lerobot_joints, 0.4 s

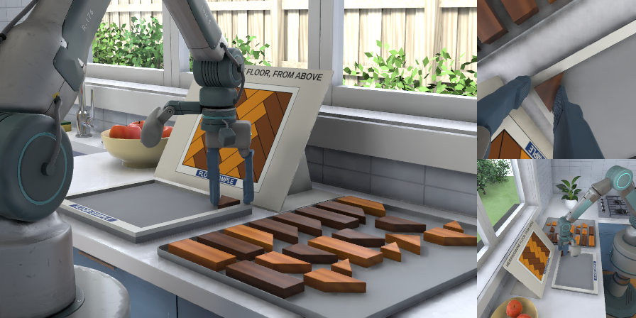R joints -36 35 100 1 45 -23, 483 330 33, -1 0 -100, -85 53 1, 45. Torso joints 196. Base. Camera -115 -853 379, 47 86 -20, 88 -48 -1
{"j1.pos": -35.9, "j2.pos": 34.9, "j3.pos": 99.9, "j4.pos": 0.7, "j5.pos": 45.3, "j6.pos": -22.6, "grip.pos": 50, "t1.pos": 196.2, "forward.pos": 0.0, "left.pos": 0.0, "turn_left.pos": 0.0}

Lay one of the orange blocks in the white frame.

{"j1.pos": -36.1, "j2.pos": 34.6, "j3.pos": 99.9, "j4.pos": 0.7, "j5.pos": 45.5, "j6.pos": -22.5, "grip.pos": 48, "t1.pos": 196.2, "forward.pos": 0.0, "left.pos": -0.2, "turn_left.pos": 0.0}
